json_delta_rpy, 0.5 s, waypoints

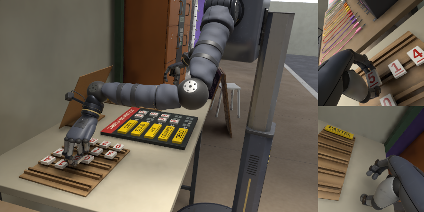R 460 -297 979, 11 21 -97, 99 -9 10, 43, tips 15 18 125, 24 75 126, 6 76 125, -10 40 66, -22 39 59. L 377 610 907, 0 0 -100, 11 -99 0, 34, tips 15 -22 124, 24 -71 125, 6 -71 125, -10 -40 61, -20 -39 55. Base. Camera -164 1169 1344, 40 -86 -32, -89 -44 6

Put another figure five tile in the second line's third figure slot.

{"right": {"position": {"x": -0.3, "y": -0.5, "z": 0.0}, "thumb": {"thumb_x": -0.2, "thumb_y": 0.0, "thumb_z": 0.0}, "index": {"index_x": 0.0, "index_y": -0.8, "index_z": 0.0}, "middle": {"middle_x": 0.0, "middle_y": 0.2, "middle_z": -0.1}, "ring": {"ring_x": 0.0, "ring_y": 0.0, "ring_z": 0.1}, "little": {"little_x": 0.1, "little_y": 0.0, "little_z": 0.0}}, "left": {"position": {"x": 4.4, "y": -109.0, "z": 24.9}, "rotation": {"roll": 0.1, "pitch": 0.4, "yaw": -15.0}, "grip": 0.20, "thumb": {"thumb_x": 0.8, "thumb_y": -11.8, "thumb_z": -2.1}, "index": {"index_x": -0.8, "index_y": 5.9, "index_z": -1.0}, "middle": {"middle_x": -0.1, "middle_y": 5.9, "middle_z": -1.8}, "ring": {"ring_x": 0.1, "ring_y": -0.9, "ring_z": -4.6}, "little": {"little_x": -0.4, "little_y": -1.0, "little_z": -3.1}}, "base": {"forward": 0.2, "left": 0.0, "turn_left": 0.0}}
